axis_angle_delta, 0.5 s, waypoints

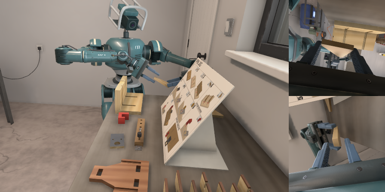R 446 88 966, 36 81 -47, -10 -46 -88, 36. L 466 167 935, -33 -88 -33, 92 -37 8, 69. Base. Camera 1361 -238 1240, -89 26 -37, 27 96 5

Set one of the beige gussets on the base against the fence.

right position: 0.7 2.0 -1.2; rotation: -0.84 -0.40 -0.36 0.1
left position: 0.0 0.0 0.0; gripper: 5.9
base: 0.0 0.0 0.0
